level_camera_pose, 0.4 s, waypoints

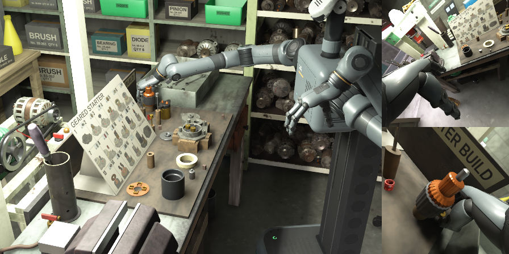R -218 1018 2029, -8 100 5, -100 -8 -4, 11, tips 17 28 123, 25 65 125, 6 44 74, -13 40 66. L 330 672 1193, 0 100 -1, 100 0 8, 96, tips 17 13 122, 29 -106 123, 6 -107 125, -18 -107 121. Base. Camera 1848, 0 49 87, 100 1 0
R445754757492600505400492496011t500500500i500500500m500500500r500500500 L582668548500600499600500508096t500500500i500500500m500500500r500500500 B500500500

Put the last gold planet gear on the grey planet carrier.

R445755757492600505400492496004t500504501i499494500r500501500
